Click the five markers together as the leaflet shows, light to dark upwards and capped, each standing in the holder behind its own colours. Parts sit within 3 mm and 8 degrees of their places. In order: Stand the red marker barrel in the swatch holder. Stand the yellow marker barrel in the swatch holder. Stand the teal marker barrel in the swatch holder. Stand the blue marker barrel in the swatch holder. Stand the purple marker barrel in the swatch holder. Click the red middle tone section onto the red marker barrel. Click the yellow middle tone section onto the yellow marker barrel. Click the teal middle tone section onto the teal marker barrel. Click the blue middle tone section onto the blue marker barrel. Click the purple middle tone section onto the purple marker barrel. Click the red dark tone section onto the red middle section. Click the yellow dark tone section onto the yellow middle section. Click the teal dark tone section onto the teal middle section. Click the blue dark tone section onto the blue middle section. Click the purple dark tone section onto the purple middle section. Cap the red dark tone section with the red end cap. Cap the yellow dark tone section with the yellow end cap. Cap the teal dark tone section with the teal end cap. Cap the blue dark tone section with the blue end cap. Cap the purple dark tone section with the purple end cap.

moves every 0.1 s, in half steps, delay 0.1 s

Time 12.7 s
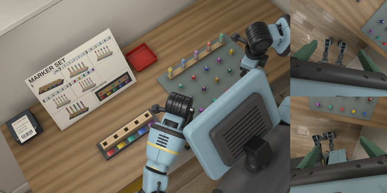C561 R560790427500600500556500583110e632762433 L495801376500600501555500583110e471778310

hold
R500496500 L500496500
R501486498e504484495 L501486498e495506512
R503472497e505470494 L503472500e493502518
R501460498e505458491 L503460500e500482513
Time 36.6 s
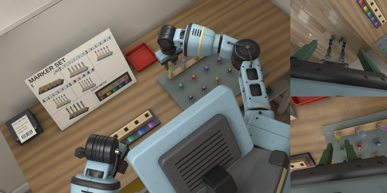C561 R486843472500600500583499556033e559790445 L445766332500600501545499589110e436742262

R494550501
R496556502
R499552502
R500540500
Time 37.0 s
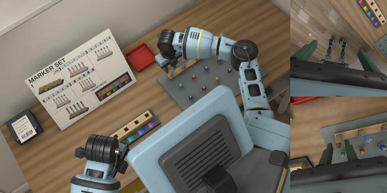C561 R485853472501600500583499556033e557792445 L445766332500600501545499589110e436742262

R500526500
R500512500
hold
hold
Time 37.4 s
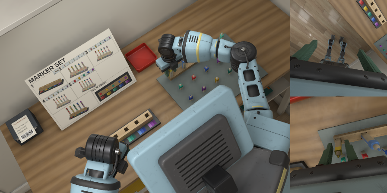C561 R485858472501600500583499556033e557793445 L445766332500600501545499589110e436742262

R500500500500500500468
hold
hold
hold
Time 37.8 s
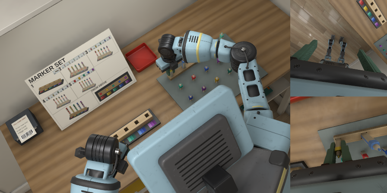C561 R485858472501600500583499556015e557793445 L445766332500600501545499589110e436742262

hold
hold
R500474500
R498450496
R480442473
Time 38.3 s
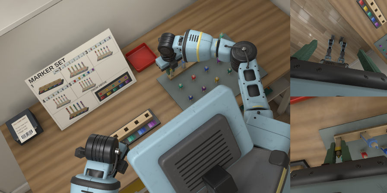C561 R485854472500600501583499556015e557793445 L445766332500600501545500589110e436742262

R459448448
R442462430e460486498
R435478423e449486495
R433486419e446492492
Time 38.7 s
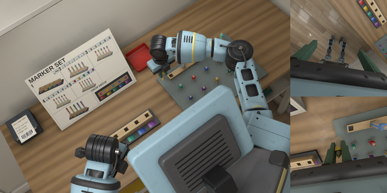C561 R475844460501600501583499556015e553790445 L445766332500600501545500589110e436742262

R433490419e438496489
R436494418e438498487
R432492417e436496483
R433494419e431498479
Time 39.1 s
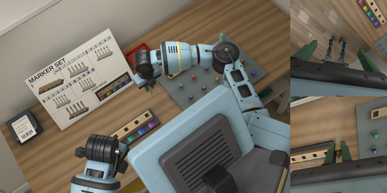C561 R460842442500600501583499556015e540788442 L445766332500600501545500589110e436741262

R433492419e432496475
R435494420e428496469
R433492419e427496464
R433494419e428498459
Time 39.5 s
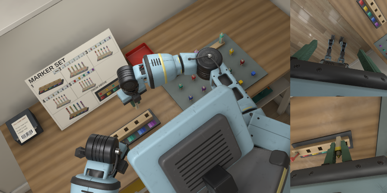C561 R444840423500600501583499556015e520787435 L445766332500600501545500589110e436742262

R432496417e426498453
R435500420e425498447
R437502424e431500445
R445512432e444504449
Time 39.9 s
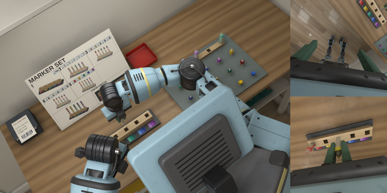C561 R431840407500600501583499556015e508787427 L445766332500600501545500589110e436742262

R458520446
R476526472
R492526491
R498516499
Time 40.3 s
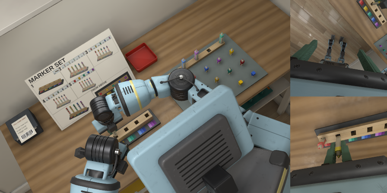C561 R423844398500600501583499556015e498789418 L445766332500600501545499589110e436742262

hold
hold
hold
R502500501
hold
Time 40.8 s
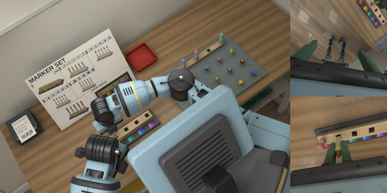C561 R423846398500600501583500556015e498790418 L445766332500600501545499589110e436742262

hold
hold
R498504499
R498508499
R498512499
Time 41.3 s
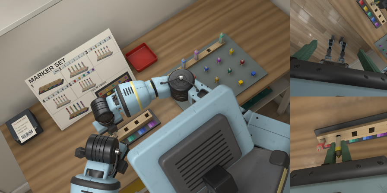C561 R423846398500600501583500556015e498790418 L445766332500600501545499589110e436742262

R500514500
R500514500
R499512502
hold
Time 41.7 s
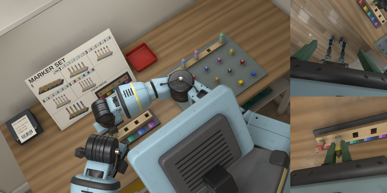C561 R423849398500600501583499556015e498792417 L445766332500600501545499589110e436742262

R500502500
hold
hold
R500516500
R500532500
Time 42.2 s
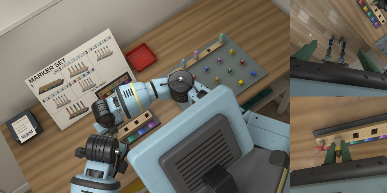C561 R422850398500600501583500556015e498793417 L445766332500600501545499589110e436742262

R500532500
R500522500501500498518
hold
R500504500
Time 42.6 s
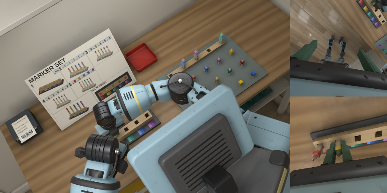C561 R423856398501600501583499556031e497795417 L445766332500600501545499589110e436742262

hold
R500496500
R500474500
R503446502
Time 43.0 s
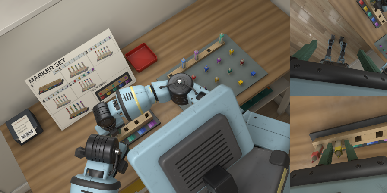C561 R423856398501600502583499556033e497795417 L445766332500600501545499589110e436742262

R515424513e516458519
R530418527e531452533
R552440548
R570464567
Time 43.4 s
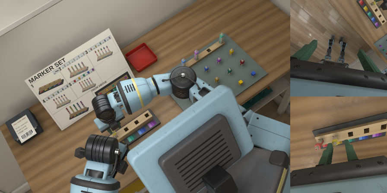C561 R427840402500600502583499556033e504786424 L445766332500600501545499589110e436742262

R578486577
R579498575
R579502575e583498549
R579500578500500500500e591496545
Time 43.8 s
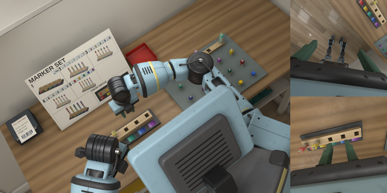C561 R442837416500600501583499556033e517786434 L445766332500600501545499589110e436742262

R580500576e587498537
R580502576
R579502575
R579502575
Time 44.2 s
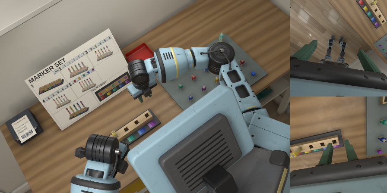C561 R462837435500600501583499556033e542787443 L445766332500600501545499589110e436742262

R578500577
R578500577
R579500575
R580500576
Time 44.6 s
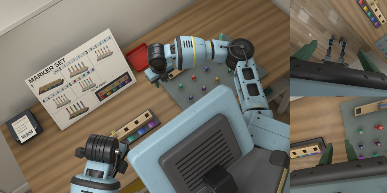C561 R478837449500600501583499556033e555788445 L445766332500600501545499589110e436742262

R580500576
R580500576
R579500575
R578502577
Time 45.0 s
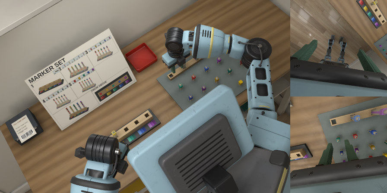C561 R496837466501600501583499556033e570788444 L445766332500600501545499589110e436742262

R578502577
R580500576
R579500575
R579502575503500500500
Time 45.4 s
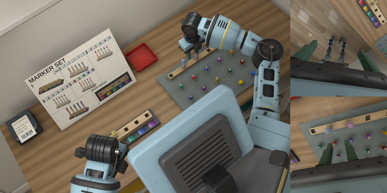C561 R516837485501600500583499556033e580789442 L445766332500600501545499589110e436742262

R578502577
R579502578
R579504575
R575506573
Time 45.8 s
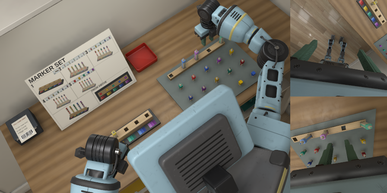C561 R531838499501600501583499556033e582789442 L445766332500600501545499589110e436742262

R564510565e478496506
R551514552e475496507
R531520533e482498504
R512524514
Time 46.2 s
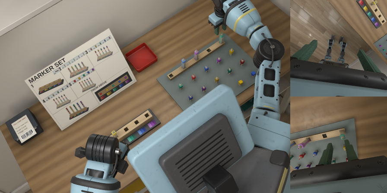C561 R546839513501600500583499556033e578788443 L445766332500600501545499589110e436742262

R501516506
hold
hold
hold
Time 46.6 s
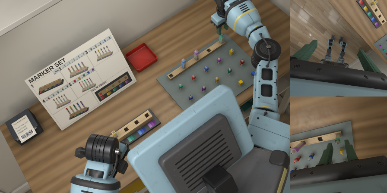C561 R548843515501600501583498556033e577789443 L445766332500600501545499589110e436742262

hold
R500524497
R499548494
R500556497
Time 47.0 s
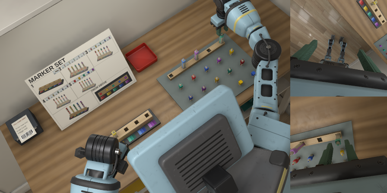C561 R548846515502600501583498556033e577789443 L445766332500600501545499589110e436742262

R500550500
R498538499
R498526499
R500512500
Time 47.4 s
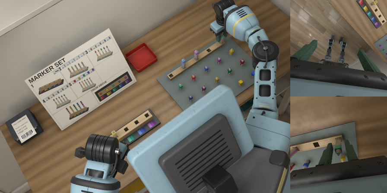C561 R548857514502600501582498556033e577792443 L445766332500600501545499589110e436742262

hold
hold
R500500500500500500468
hold
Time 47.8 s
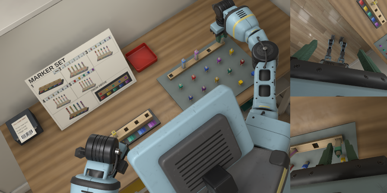C561 R548857514502600501582498557031e577792443 L445766332500600501545499589110e436742262

hold
hold
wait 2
R500474500
R498444499
